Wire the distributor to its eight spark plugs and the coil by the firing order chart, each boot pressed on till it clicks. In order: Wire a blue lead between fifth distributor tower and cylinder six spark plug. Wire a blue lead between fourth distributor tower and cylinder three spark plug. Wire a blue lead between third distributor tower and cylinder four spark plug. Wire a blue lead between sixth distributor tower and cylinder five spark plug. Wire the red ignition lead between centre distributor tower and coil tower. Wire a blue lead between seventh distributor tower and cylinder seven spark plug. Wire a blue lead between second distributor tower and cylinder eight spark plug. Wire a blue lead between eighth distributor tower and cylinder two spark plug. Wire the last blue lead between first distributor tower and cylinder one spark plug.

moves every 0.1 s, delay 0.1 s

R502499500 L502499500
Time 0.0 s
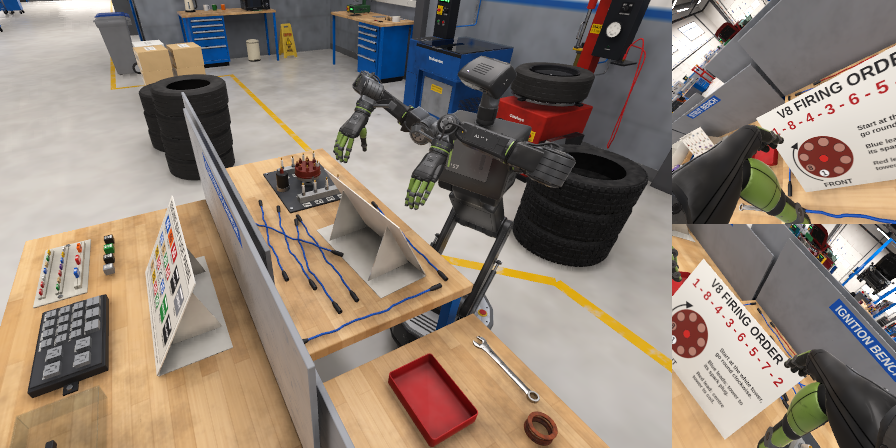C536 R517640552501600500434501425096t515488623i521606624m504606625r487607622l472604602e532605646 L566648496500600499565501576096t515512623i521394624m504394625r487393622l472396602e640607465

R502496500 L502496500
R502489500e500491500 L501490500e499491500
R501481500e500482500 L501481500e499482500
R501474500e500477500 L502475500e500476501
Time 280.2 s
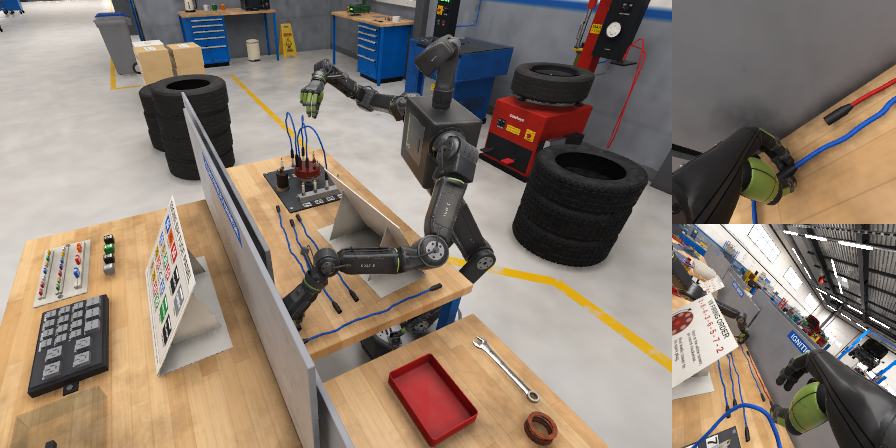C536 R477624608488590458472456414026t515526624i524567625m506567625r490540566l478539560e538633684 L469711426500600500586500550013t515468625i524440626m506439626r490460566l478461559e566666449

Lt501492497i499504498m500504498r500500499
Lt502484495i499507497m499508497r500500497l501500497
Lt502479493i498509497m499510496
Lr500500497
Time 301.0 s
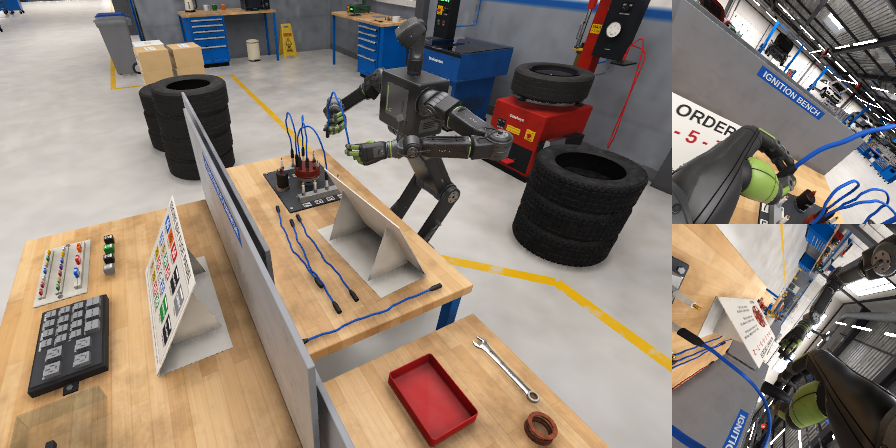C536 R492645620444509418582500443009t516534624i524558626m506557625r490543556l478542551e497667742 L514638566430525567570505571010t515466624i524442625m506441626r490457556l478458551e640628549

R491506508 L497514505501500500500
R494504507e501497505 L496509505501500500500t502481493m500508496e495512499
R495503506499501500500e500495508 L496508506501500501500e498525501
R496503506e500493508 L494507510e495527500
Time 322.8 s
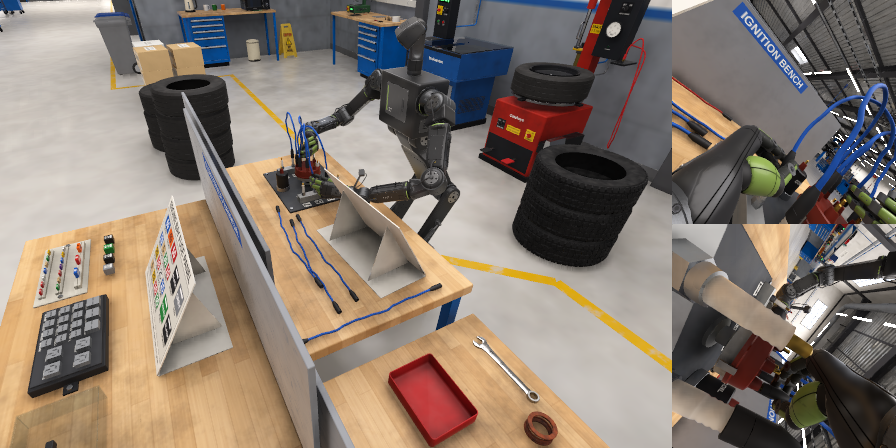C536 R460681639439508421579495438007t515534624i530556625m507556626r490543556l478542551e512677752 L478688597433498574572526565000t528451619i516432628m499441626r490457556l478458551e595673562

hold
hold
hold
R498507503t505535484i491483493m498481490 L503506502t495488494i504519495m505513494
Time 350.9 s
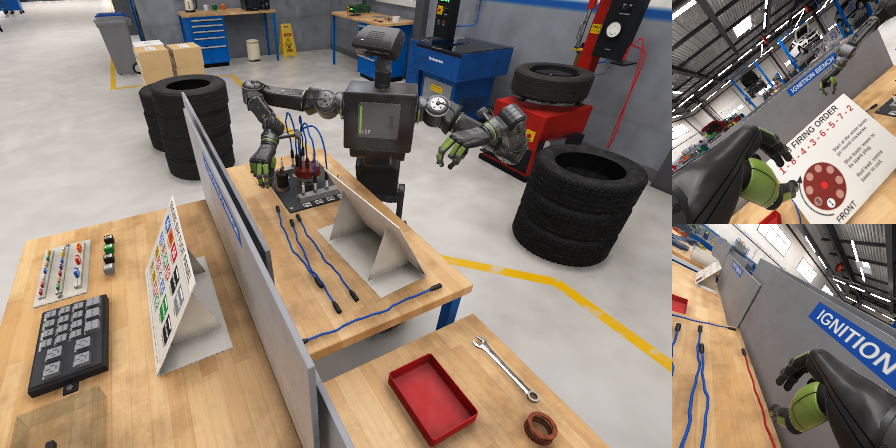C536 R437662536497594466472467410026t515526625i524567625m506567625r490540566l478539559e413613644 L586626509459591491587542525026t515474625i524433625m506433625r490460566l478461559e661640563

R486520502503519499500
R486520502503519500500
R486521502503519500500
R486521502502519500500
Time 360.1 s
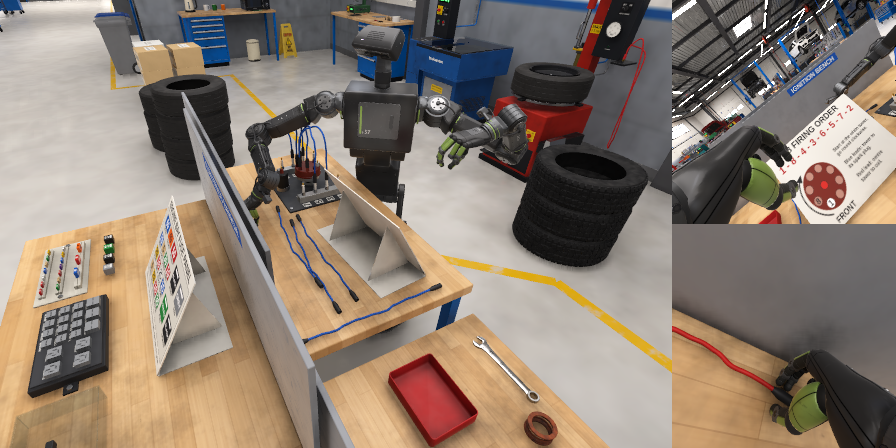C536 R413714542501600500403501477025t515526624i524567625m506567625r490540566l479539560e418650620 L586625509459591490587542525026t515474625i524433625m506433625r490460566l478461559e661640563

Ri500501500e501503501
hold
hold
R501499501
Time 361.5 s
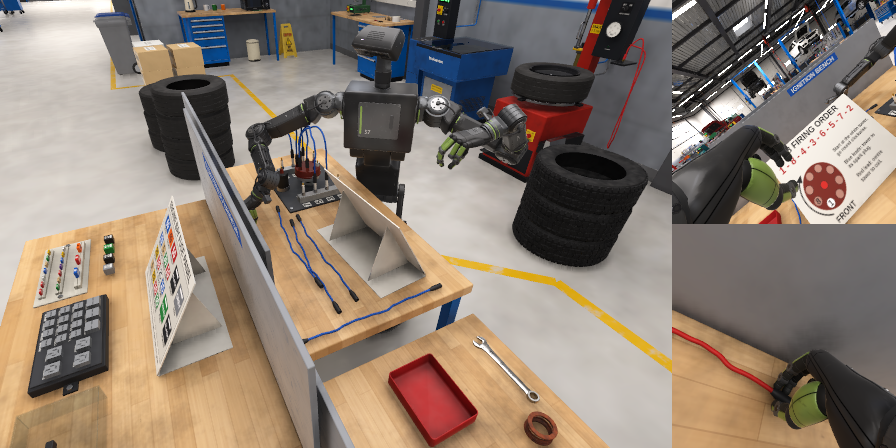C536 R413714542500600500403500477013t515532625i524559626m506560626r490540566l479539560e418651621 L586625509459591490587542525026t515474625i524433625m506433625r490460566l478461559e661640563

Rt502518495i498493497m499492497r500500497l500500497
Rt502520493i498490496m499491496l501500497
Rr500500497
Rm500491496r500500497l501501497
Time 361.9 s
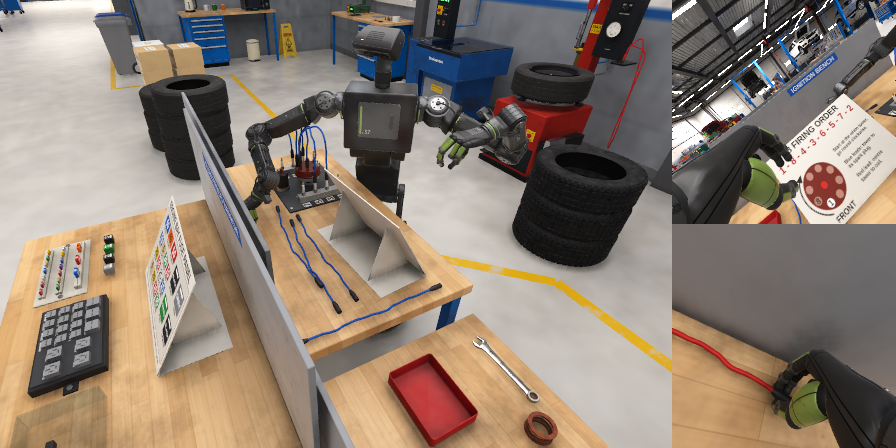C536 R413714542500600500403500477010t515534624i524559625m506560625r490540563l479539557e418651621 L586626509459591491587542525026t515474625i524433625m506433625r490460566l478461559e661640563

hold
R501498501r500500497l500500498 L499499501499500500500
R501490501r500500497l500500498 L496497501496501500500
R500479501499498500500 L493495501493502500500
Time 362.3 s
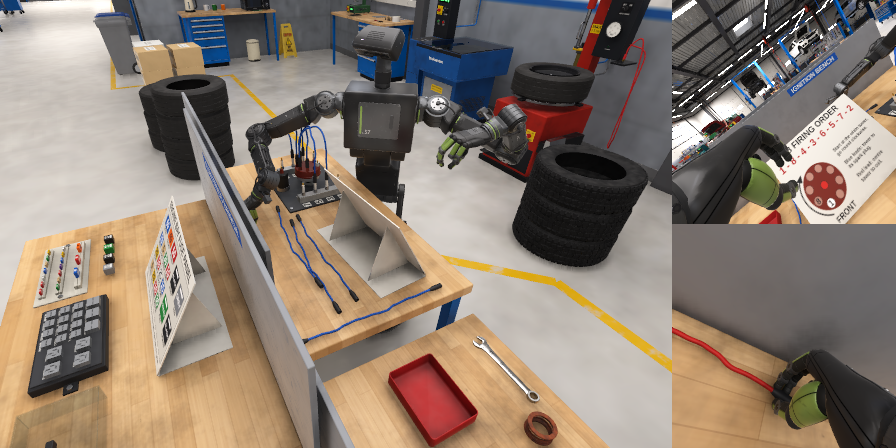C536 R413714542501600500403501477010t516534624i524558625m507560625r490540560l479540554e418651621 L586625509459591490587542525026t515474625i524433625m506433625r490460566l478461559e661640563

R500469502499496501500 L491494501491503500500
R500461503499494501500r499501498l500501498 L490493502490504501500
R501454502498491501500 L488493502489504501500
R501450503498488502500 L487493501488504501500
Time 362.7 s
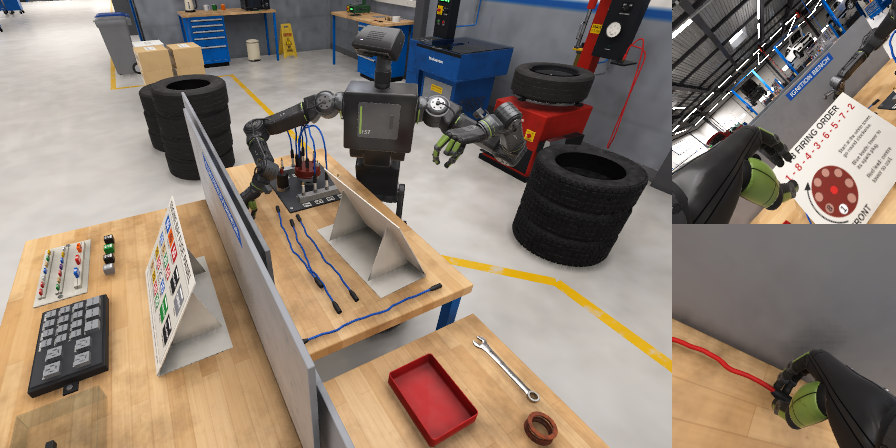C536 R413702542500600499404500472010t516534624i524558625m507560625r490540558l479540552e416645623 L582623508458589481588545515026t515474625i524433625m506433625r490460566l478461559e659641561

R501445503498486503500r500502499l500501499 L487492501486504501500
R501443504497484503500 L486492502486505500500
R502444504497483502500 L486492501486505500500
R502443504497483503500 L486492501486505501500
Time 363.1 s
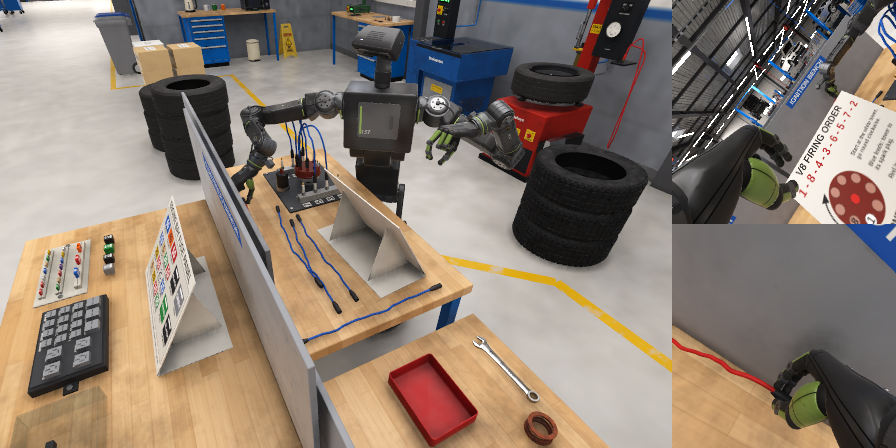C536 R414680542497600495412496453010t516534624i524558625m507560625r490542556l478541551e413632630 L576620508456584467588547501026t515474625i524433625m506433625r490460566l478461559e657643559

R502443503497484503500 L486492501486504501500
R501443504497484503500 L486492501486504501500
R501443504497483503500 L486492501486505501500
R501443504497483503500 L486492501486505501500
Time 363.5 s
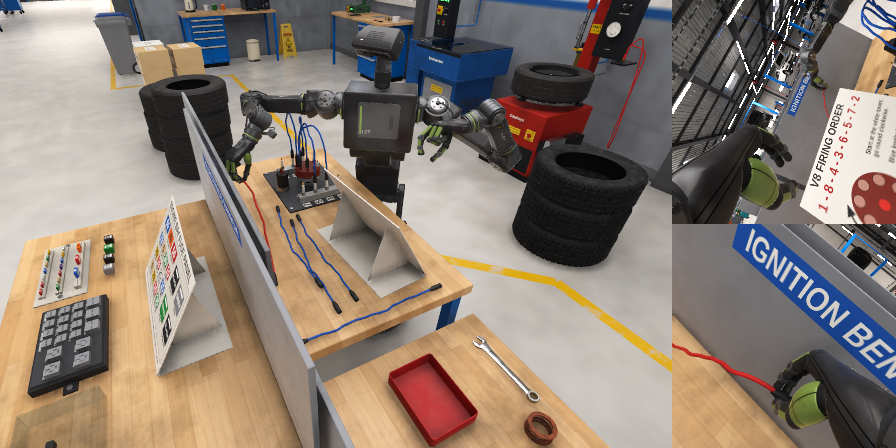C536 R414656543495599491426490433010t516534624i524558625m507560625r490543556l478542551e412620638 L570617507453575454588546485026t515474625i524433625m506433625r490460566l478461559e653645556

R501443503497484502500 L487493501486505500500
R501442503497484502500 L487493501486505501500
R502444503497484502500 L486493500487504501500
R504446502497485501500e495519471 L486493500487504501500
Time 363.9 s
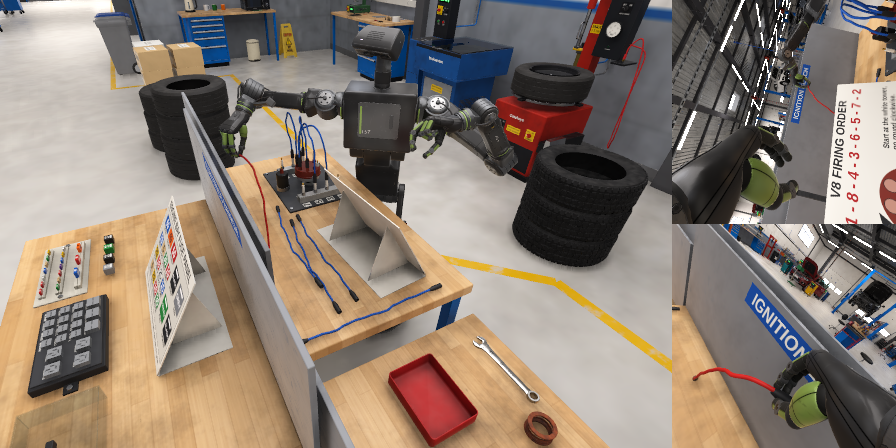C536 R414635544495599486442486419010t516534624i524558625m507560625r490543556l478542551e413616640 L564614507449566444586542471026t515474625i524433625m506433625r490460566l478461559e649647553

R507449498496487499500e497520454 L486493500486505501500
R512451493495490495500e500513446 L487493500486505500500
R518455489494493491500 L487493500486505500500
R523458485494496488500 L488492501486504501500
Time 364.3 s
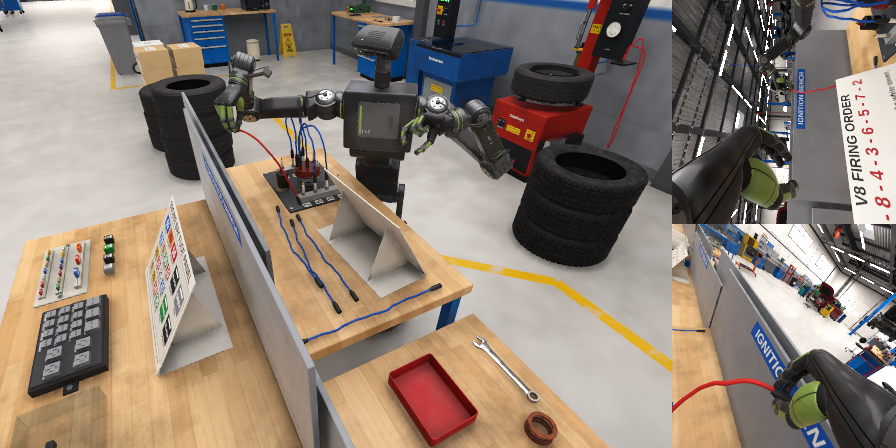C536 R417610542502598479461481410010t515534624i524558625m507560625r490543556l478542551e412623623 L556611506444551435583534456026t515474625i524433625m506433625r490460566l478461559e644648550

R527461482494498485500 L488493501486504501500
R530462480493499483500e508485467 L487493501486505501500e493503496
R530463479492500482500e509484473 L487493500486505501500e487503493
R530463479492500482500e511486471 L487493500486505501500e485505493
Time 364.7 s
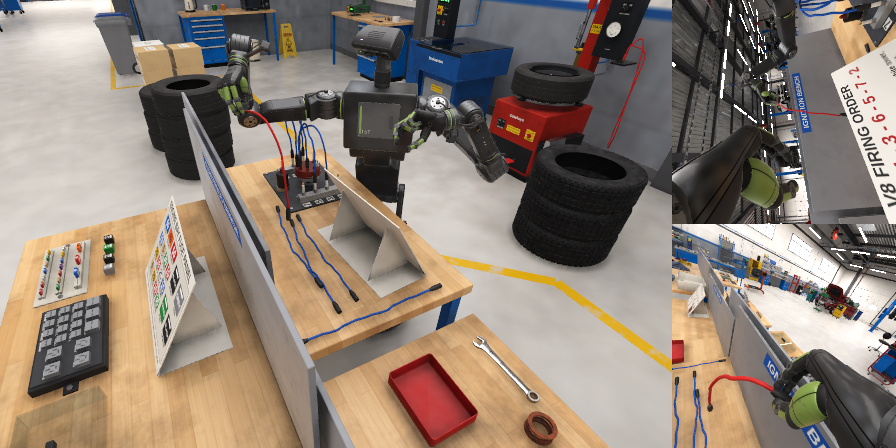C536 R428594533523593471461481410010t515534624i524558625m507560625r490543556l478542551e415619605 L550607505439537430579524444026t515474625i524433625m506433625r490460566l478461559e640649547

R530465478493499482500 L487493500486505501500
R530465477493499482500 L486493499487504500500
R530465478493500482500 L486494497488504500500
R530465478492500481500 L485495496489504501500
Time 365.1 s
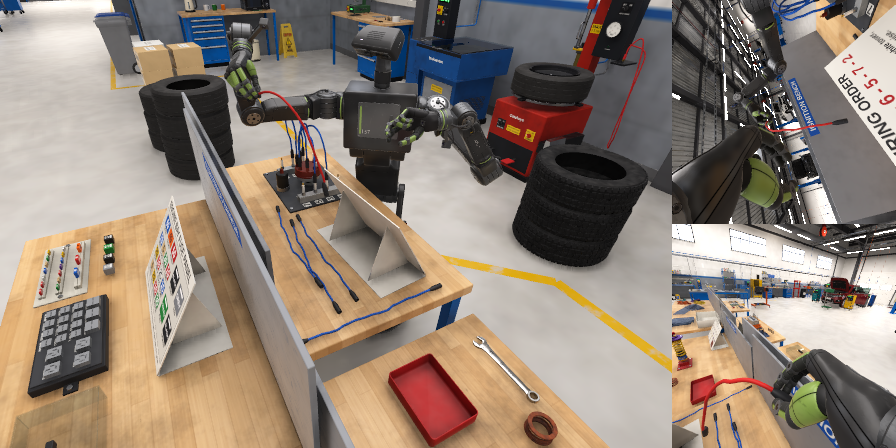C536 R442578523546580462457483412010t515534624i524558625m507560625r490543556l478542551e421613592 L544604504434522428575512435026t515474625i524433625m506433625r490460566l478461559e634651544

R530465479492500481500 L485496494491503501500
R530466479493500482500 L486497492493502500500
R530466479493500482500 L486498492494502500500
R528469480493500483500 L487498492496501500500
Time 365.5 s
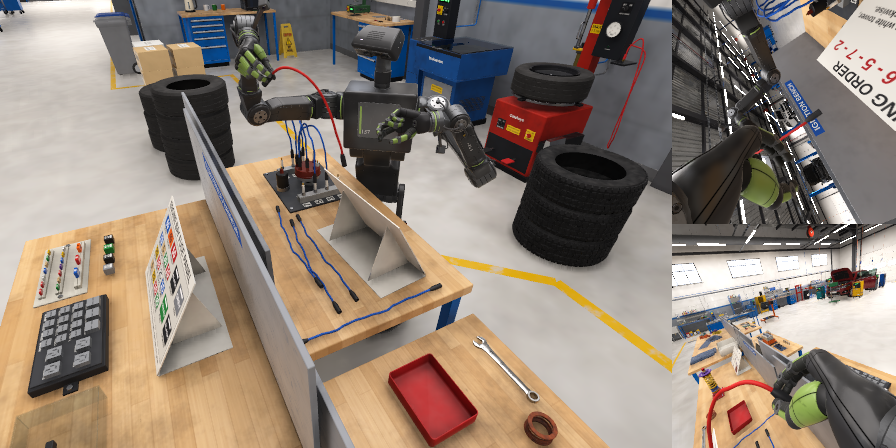C536 R455563512565560454452487413010t515534624i524558625m507560625r490543556l478542551e428609581 L537602501430512429571503430026t515474625i524433625m506433625r490460566l478461559e628651541

R524473484494500486500 L490499492
R519479488495500489500 L491500493499501500500
R513485492496500492500 L494500495
R508490496498500495500 L496499497
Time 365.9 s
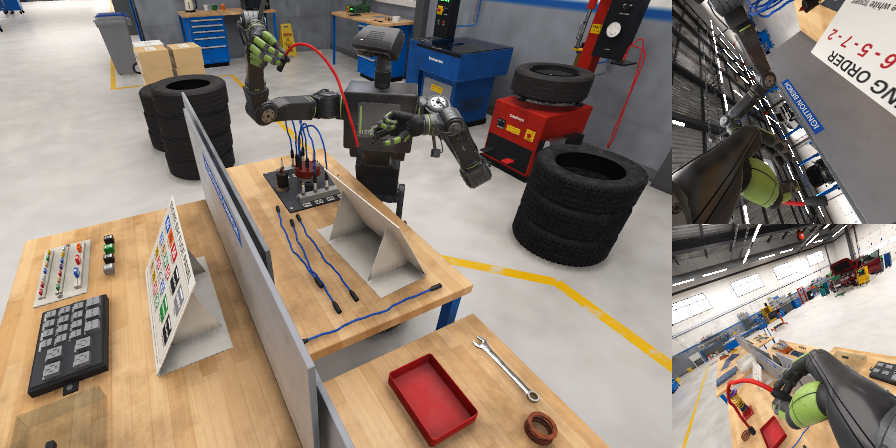C536 R465552505575543450450490414010t515534624i524558625m507560625r490543556l478542551e435606574 L532602497430510430571501429026t515474625i524433625m506433625r490460566l478461559e623651539

R504495499499500498500
R502498501
hold
hold
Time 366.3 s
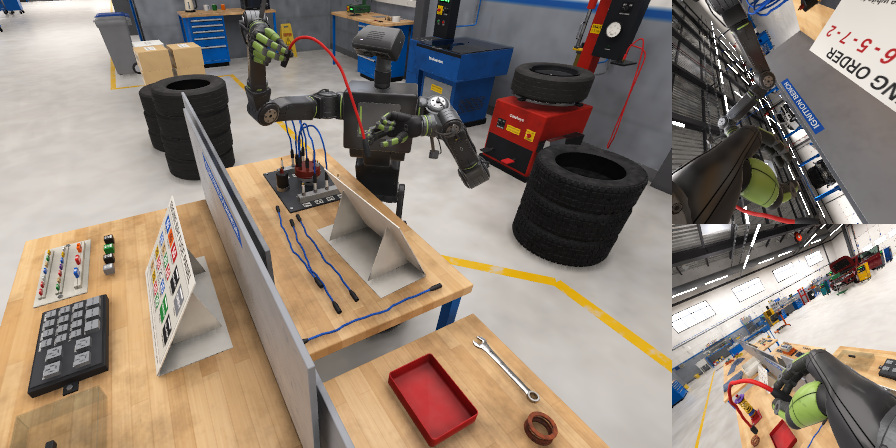C536 R467549502578537449449491415010t515534624i524558625m507560625r490543556l478542551e436605573 L530602496429509430570500429026t515474625i524433625m506433625r490460566l478461559e621650539

L501499501
Rt503518494m499490496
hold
hold
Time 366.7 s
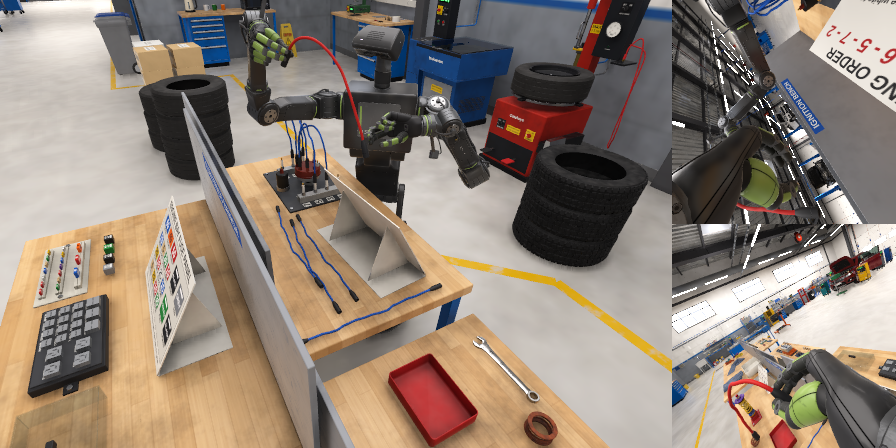C536 R467549502578537449449490415010t516534624i524558625m507560625r490543556l478542551e436606573 L530602496429509430570500429026t515474625i524433625m506433625r490460566l478461559e622650539

hold
hold
hold
hold
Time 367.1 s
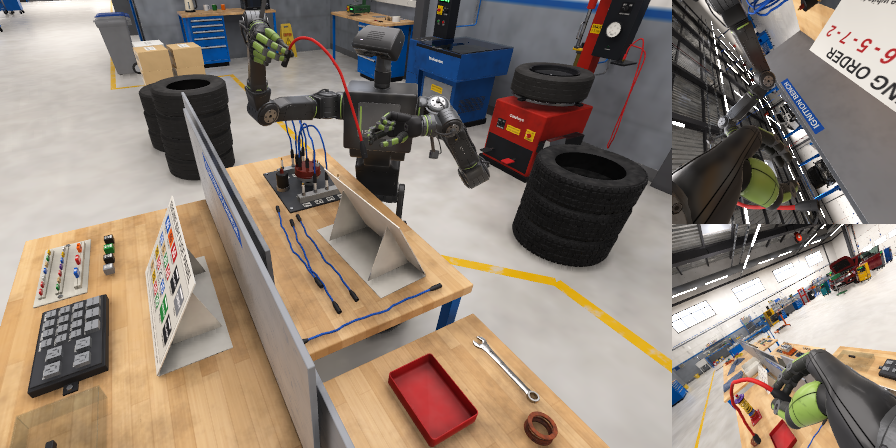C536 R467549502578537449449490415010t516534624i524558625m506559624r490543556l478542551e436606573 L530602496429509430570500429026t515474625i524433625m506433625r490460566l478461559e622650539

hold
hold
hold
hold
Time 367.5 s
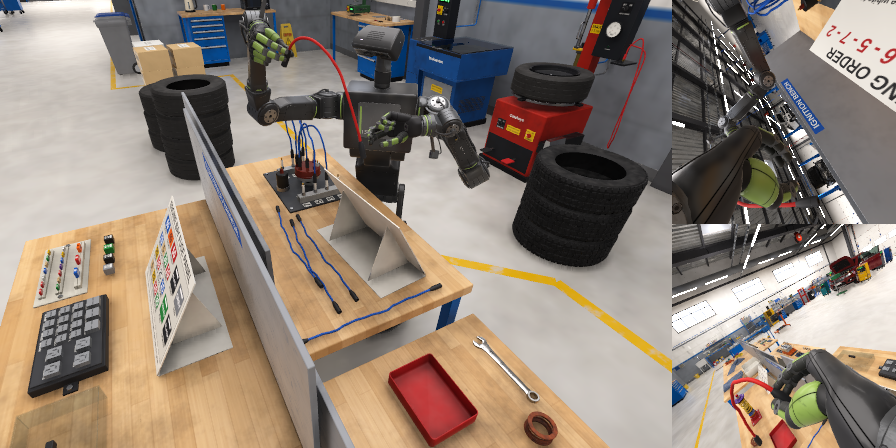C536 R467549502578537449449490415010t516534624i524558625m506559624r490543556l478542551e436606573 L530602496429509430570500429026t515474625i524433625m506433625r490460566l478461559e621650539

hold
hold
hold
Rt501519493m499492497
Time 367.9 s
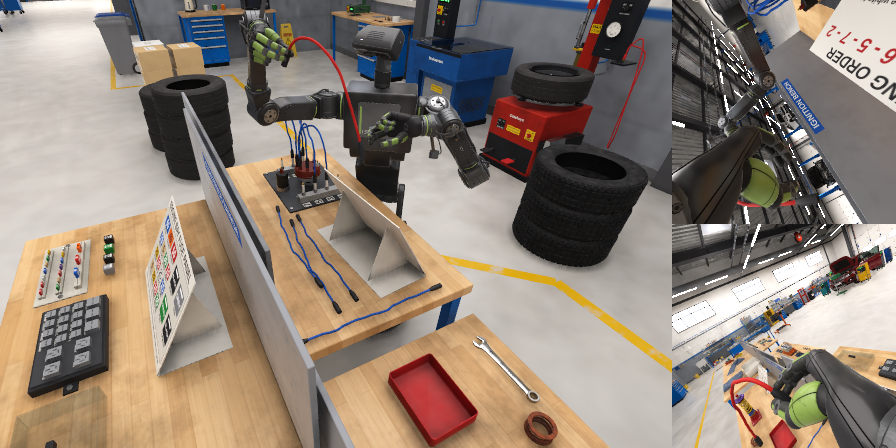C536 R467549502578537449449490415010t516534624i524558625m506559624r490543556l478542551e436606573 L530602496429509430570500429026t515474625i524433625m506433625r490460566l478461559e621650539

hold
hold
hold
hold
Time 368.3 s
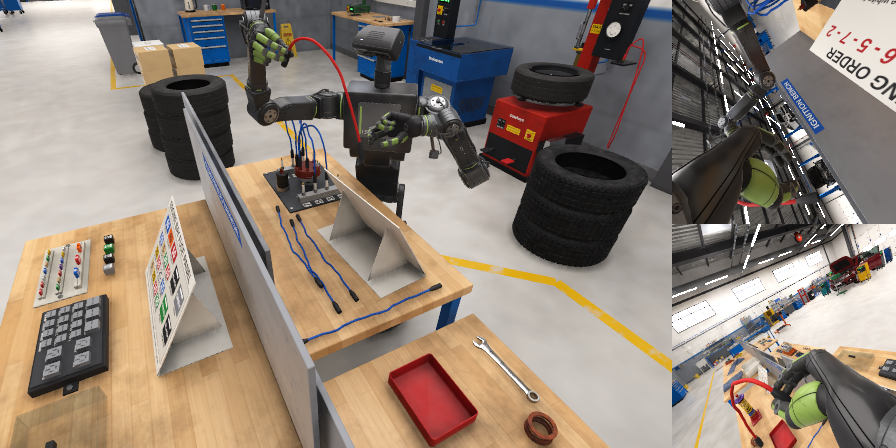C536 R467549502578537449449490415010t516534624i524558625m506559625r490543556l478542551e436606573 L530602496429509430570500429026t515474625i524433625m506433625r490460566l478461559e622650539

hold
hold
hold
hold
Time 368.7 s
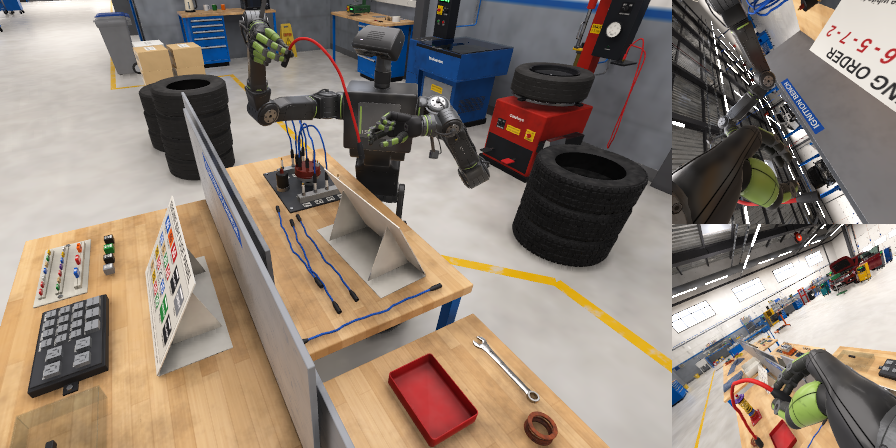C536 R467549502578537449449490415010t516534624i524558625m506559625r490543556l478542551e436606573 L530602496429509430570500429026t515474625i524433625m506433625r490460566l478461559e622650539

hold
hold
hold
hold
hold
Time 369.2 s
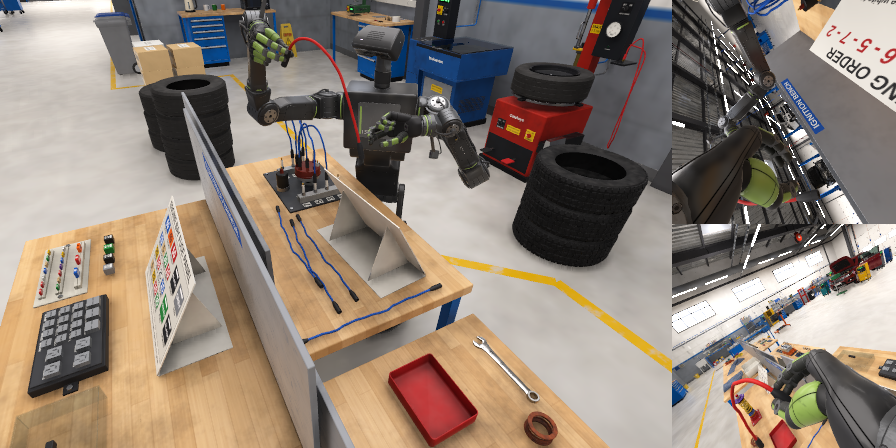C536 R467549502578537449449490415010t516534624i524558625m506559625r490543556l478542551e436606573 L530602496429509430570500429026t515474625i524433625m506433625r490460566l478461559e622650539

hold
hold
hold
hold
hold
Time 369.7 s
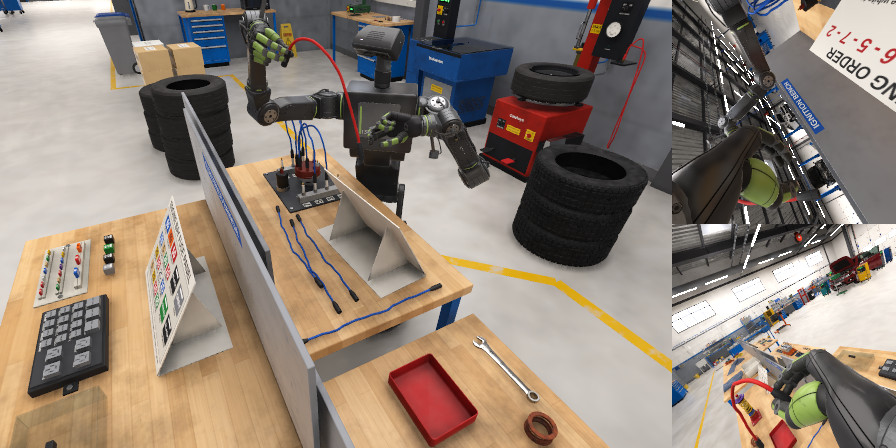C536 R467549502578537449449490415010t516534624i524558625m506559625r490543556l478542551e436606573 L530602496429509430570500429026t515474625i524433625m506433625r490460566l478461559e622650539

Rt500519493
hold
hold
hold
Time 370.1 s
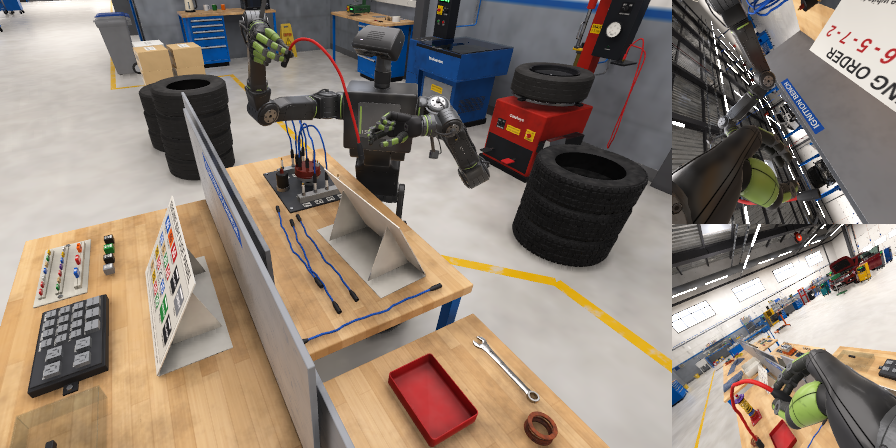C536 R467549502578537449449490415010t515534624i524558625m506559625r490543556l478542551e436606573 L530602496429509430570500429026t515474625i524433625m506433625r490460566l478461559e622650539

hold
hold
hold
hold
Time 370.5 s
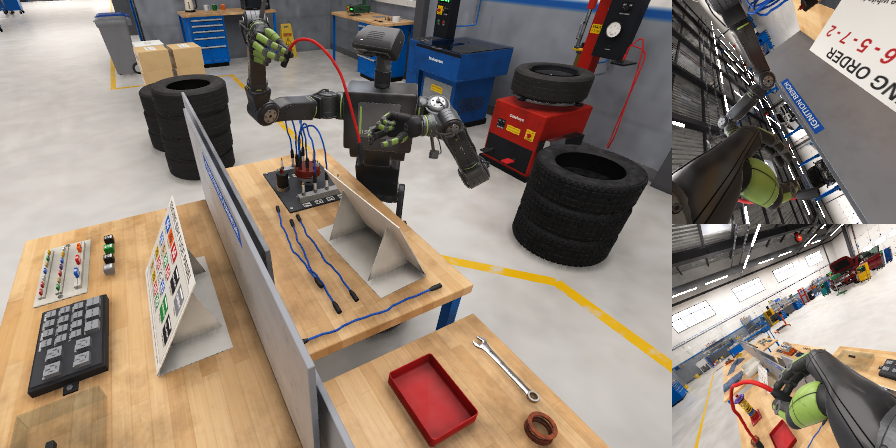C536 R467549502578537449449490415010t515534624i524558625m506559625r490543556l478542551e436606573 L530602496429509430570500429026t515474625i524433625m506433625r490460566l478461559e622650539

hold
hold
hold
hold
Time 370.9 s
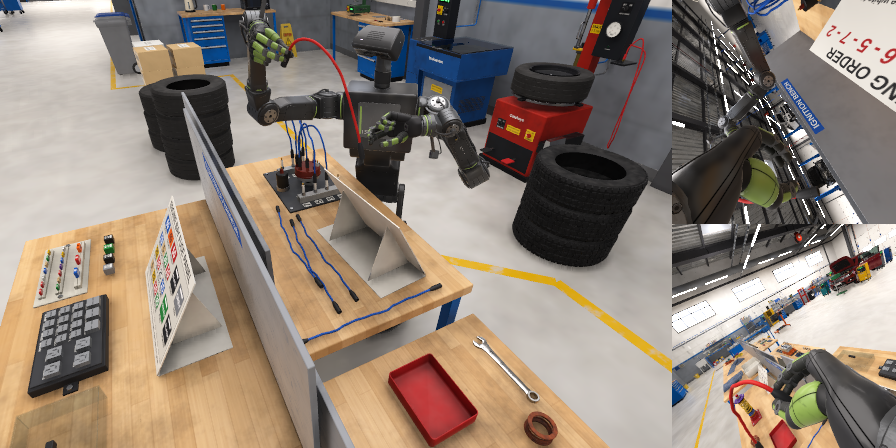C536 R467549502578537449449490415010t515534624i524558625m506559625r490543556l478542551e436606573 L530602496429509430570500429026t515474625i524433625m506433625r490460566l478461559e622650539

hold
hold
hold
hold
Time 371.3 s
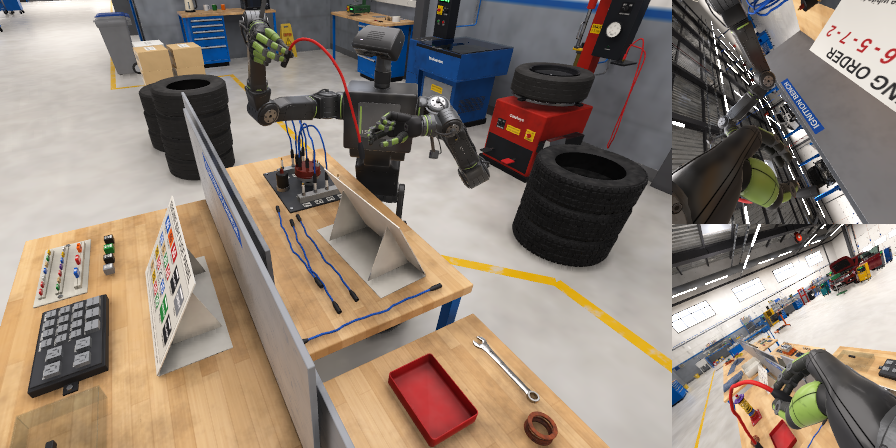C536 R467549502578537449449490415010t515534624i524558625m506559625r490543556l478542551e436606573 L530602496429509430570500429026t515474625i524433625m506433625r490460566l478461559e622650539

hold
hold
hold
hold
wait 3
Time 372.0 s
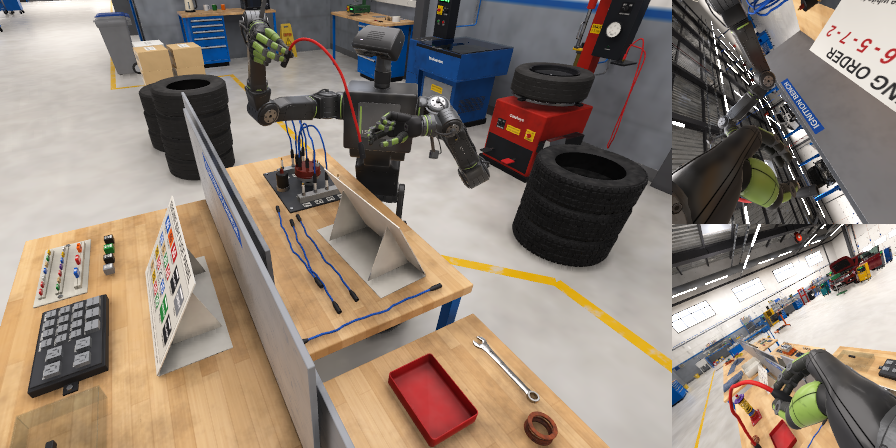C536 R467549502578537449449490415010t515534624i524558625m506559625r490543556l478542551e436606573 L530602496429509430570500429026t515474625i524433625m506433625r490460566l478461559e622650539

hold
Rt502518494m500491496
hold
L500497498498500498500t500502500i500498500m500498500
L497492491496500494500
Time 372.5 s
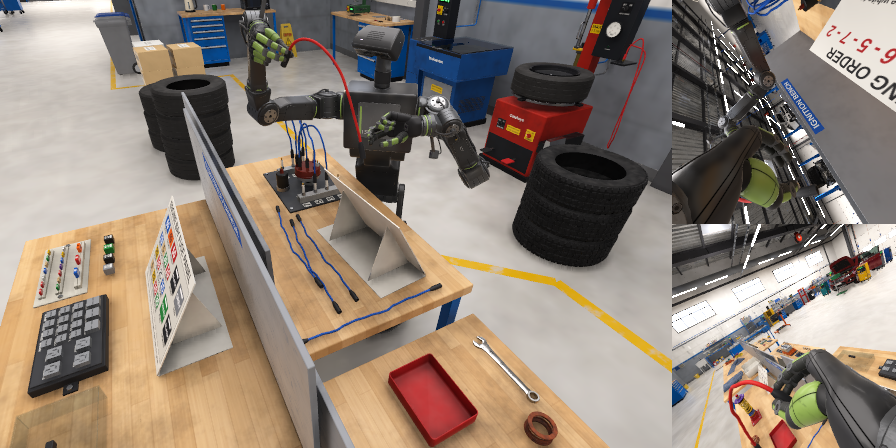C536 R467549503578537449449490415010t515534624i524558625m506559625r490543556l478542551e436606573 L530602496429509430570500429026t515474625i524433625m506433625r490460566l478461559e622650539

L492489484494501490500
L488488480493502488500
L487490480494502489500
L486494483496501493500
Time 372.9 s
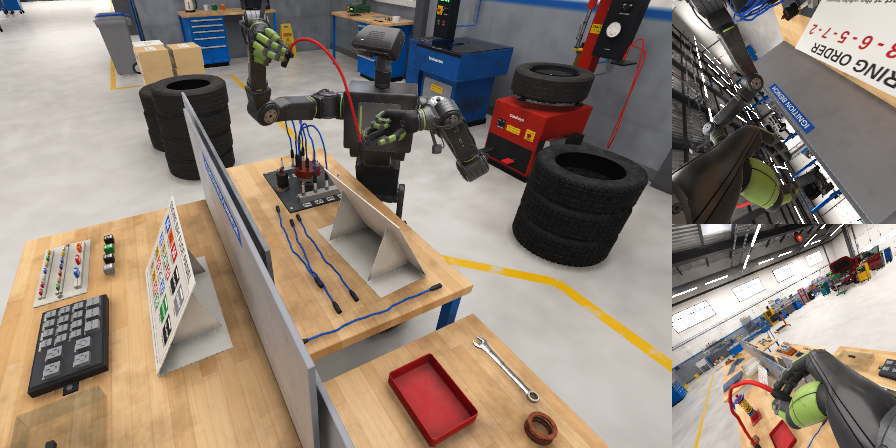C536 R467549502578537449449490415010t515534624i524558625m506559625r490543556l478542551e436606573 L527599489429513430568486428030t515476625i524431625m506431626r490460566l478461559e617641534

L487498486498500497500
L489501488
L491501491
L494500494
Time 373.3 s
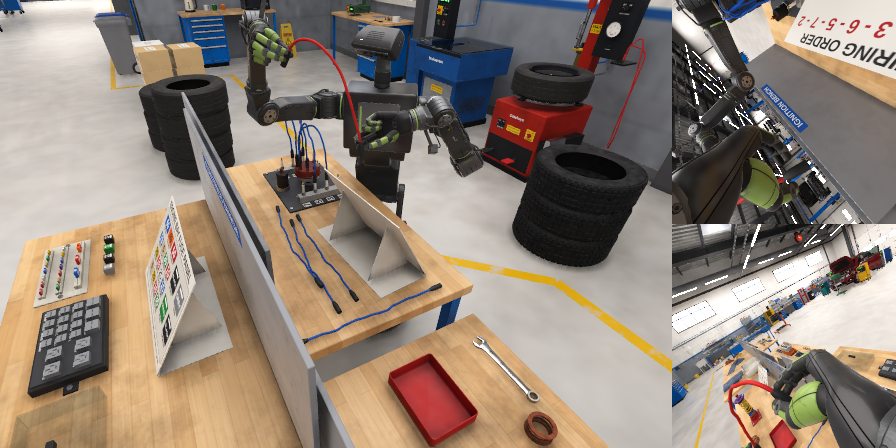C536 R467549502578537449449490415010t515534624i524558625m506559625r490543556l478542551e436606573 L521598482430515431566479428030t515476625i524431625m506431626r490460566l478461559e610635531

L497500498
hold
L501499501
hold
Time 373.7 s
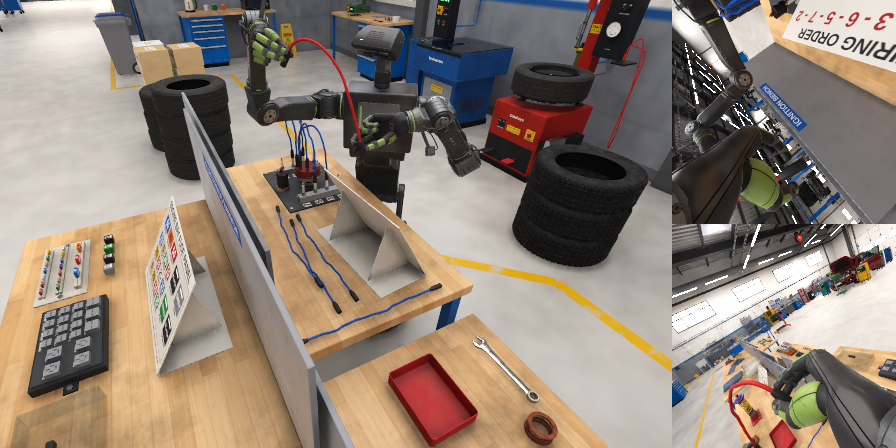C536 R467549503578537449449490415010t515534624i524558625m506559625r490543556l478542551e436605573 L519598480430515431566479428030t515476625i524431625m506431626r490460566l478461559e608634531

hold
hold
hold
hold
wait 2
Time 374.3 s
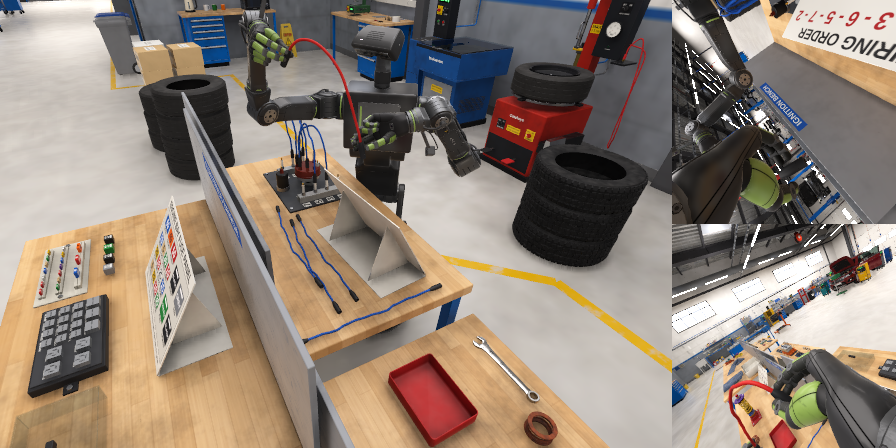C536 R467549503578537449449490415010t515534624i524558625m506559625r490543556l478542551e436605573 L519598480430515431566479428030t515476625i524431625m506431626r490460566l478461559e608634531

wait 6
Rt502519493
hold
hold
Lt500494500i500505500m500505500
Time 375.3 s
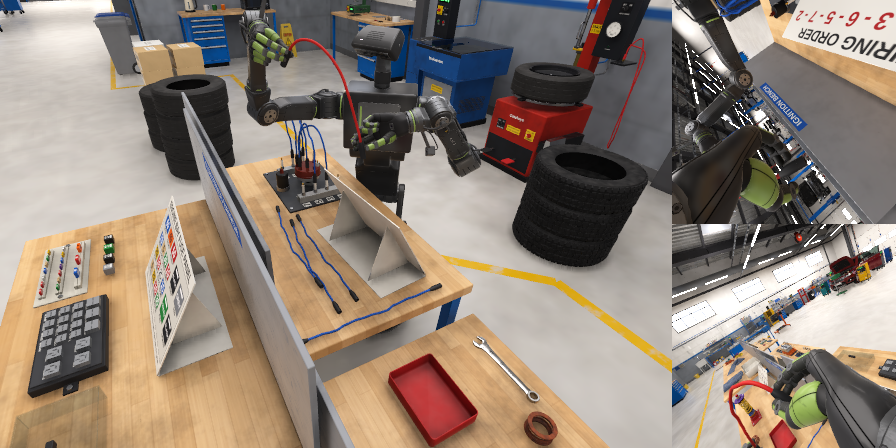C536 R467549503578537449449490415010t515534624i524558625m506559625r490543556l478542551e436606573 L519598480430515431566479428030t515476625i524431625m506431626r490460566l478461559e608634531

hold
Lt500494500i500505500m500506500
Lt500495500i500505500m500506500
Lt500495500i500505500m500506500
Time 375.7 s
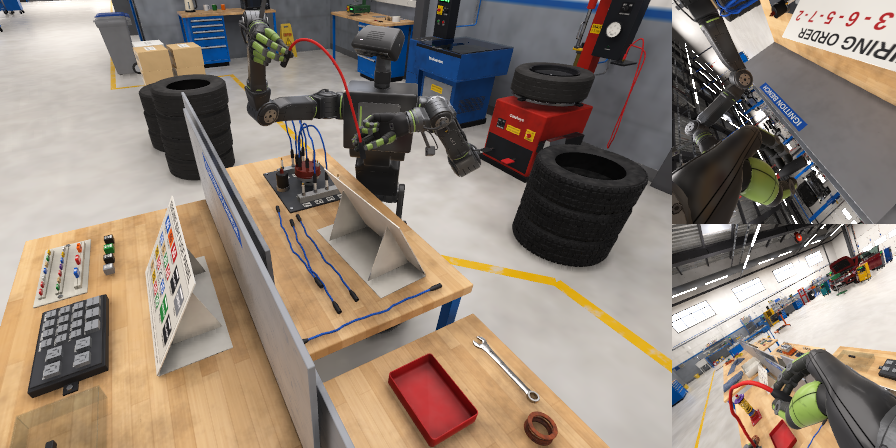C536 R467549503578537449449490415010t515534624i524558625m506559625r490543556l478542551e436606573 L519598480430515431566479428018t515469625i524436625m506437626r490460566l478461559e608634531

Lt500495500i500505500m500506500
Lt500499500i500501500m500506500
Lt500495498i500503499m500502499
Lt501487496i499506498m500504497r500500497l501500498
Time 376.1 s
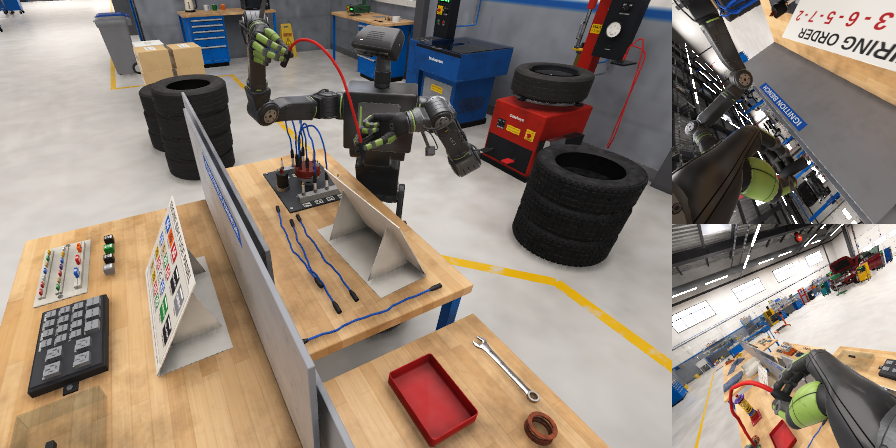C536 R467549503578537449449490415010t515534624i524558625m506559625r490543556l478542551e436606573 L519598480430515431566479428012t515468625i524440626m506443626r490460566l478461559e608634531

Lt502479493i498509497m500507496
Lt502479493i498510497m499509496r500500497l501500497
Lm499509496r500500497
Li498511496r500500497l501500498
